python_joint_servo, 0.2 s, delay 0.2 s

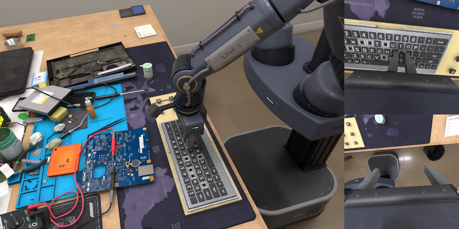R joints -5 3 -6 88 -20 88 0, 392 -317 305, 0 0 -100, 0 -100 0, 110. L joints -12 41 -8 95 -20 48 19, 498 168 44, 0 0 -100, 0 -100 0, 14. Torso joints 420. Base. Camera 634 619 596, -15 -71 -69, -97 26 -6
right.servo_j([-0.084, 0.055, -0.099, 1.543, -0.344, 1.541, -0.005])
right.gripper.move(0.110)
left.servo_j([-0.207, 0.716, -0.140, 1.653, -0.347, 0.842, 0.339])
left.gripper.move(0.014)
torso.move(0.420)
base.move(0.000, 0.000, 0.000)

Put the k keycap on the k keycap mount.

left.servo_j([-0.201, 0.735, -0.142, 1.656, -0.349, 0.819, 0.341])
left.gripper.move(0.000)
base.move(0.000, 0.000, -0.001)
